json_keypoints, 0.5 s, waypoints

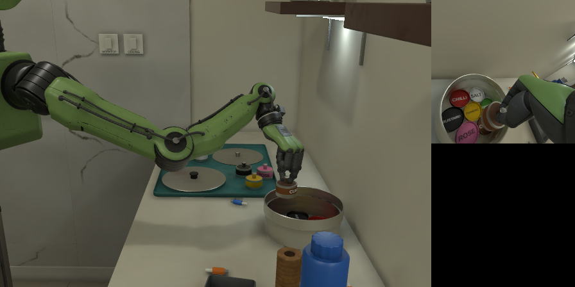R 415 -659 151, -14 -3 -99, -31 -95 7, 2, tips 15 35 125, 16 59 126, 6 44 68, -10 41 60. Base. Camera -567 -1088 585, 79 53 -31, 56 -83 1
{"arm": {"points": [430.9, -655.2, 269.7, 418.0, -648.7, 150.0, 411.3, -669.3, 151.6], "thumb": [14.9, 34.8, 124.7], "index": [15.7, 58.7, 125.6], "middle": [6.3, 44.2, 67.6], "ring": [-10.1, 41.2, 60.2]}, "base": [0.0, 0.0, 0.000]}

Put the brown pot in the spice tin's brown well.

{"arm": {"points": [432.5, -652.7, 270.0, 419.3, -647.2, 150.5, 413.1, -666.2, 152.0], "thumb": [15.6, 41.0, 123.1], "index": [16.8, 52.5, 124.1], "middle": [6.3, 44.1, 67.3], "ring": [-10.1, 40.7, 60.4]}, "base": [0.3, 0.0, -0.031]}
